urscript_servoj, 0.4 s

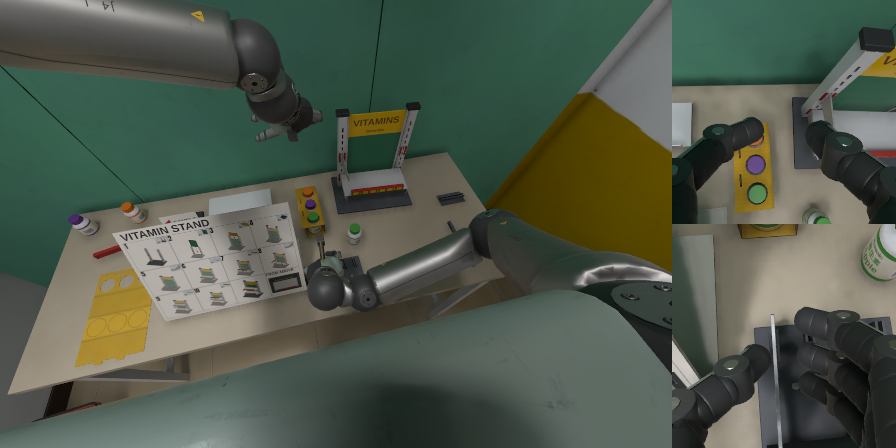R joints 45 29 -107 117 31 -91 163, 424 -52 101, 60 -8 -79, -3 -100 7, 16, tips 0 -18 145, 23 16 147, 0 16 146, -23 16 147. L joints 119 8 -118 99 -50 -19 -96, 663 -52 402, 68 -19 -70, -15 -98 12, 25, tips 0 22 145, 23 -102 129, 0 -20 147, -23 -102 129. Torso joints 923. Base. Camera 123 -17 786, 52 -12 -84, -23 -97 0
servoj([0.7921, 0.5045, -1.8728, 2.0384, 0.5355, -1.5933, 2.8506]) # right
rq_move(223) # right
set_thumb([0.000, -0.018, 0.145]) # right
set_index([0.023, 0.016, 0.147]) # right
set_middle([0.000, 0.016, 0.146]) # right
set_ring([-0.023, 0.016, 0.147]) # right
servoj([2.0734, 0.1404, -2.0673, 1.7218, -0.8718, -0.3344, -1.6717]) # left
rq_move(204) # left
set_thumb([0.000, 0.022, 0.145]) # left
set_index([0.023, -0.102, 0.129]) # left
set_middle([0.000, -0.020, 0.147]) # left
set_ring([-0.023, -0.102, 0.129]) # left
set_torso([0.923])
set_base([0.000, 0.000, 0.0000])

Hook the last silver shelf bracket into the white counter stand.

servoj([0.8149, 0.5122, -1.9351, 2.0316, 0.5579, -1.5165, 2.9088]) # right
rq_move(228) # right
set_thumb([0.000, -0.016, 0.145]) # right
set_index([0.023, 0.014, 0.147]) # right
set_middle([0.000, 0.015, 0.146]) # right
set_ring([-0.023, 0.014, 0.146]) # right
set_thumb([0.000, 0.023, 0.145]) # left
set_index([0.023, -0.103, 0.129]) # left
set_base([0.000, 0.000, 0.0002])
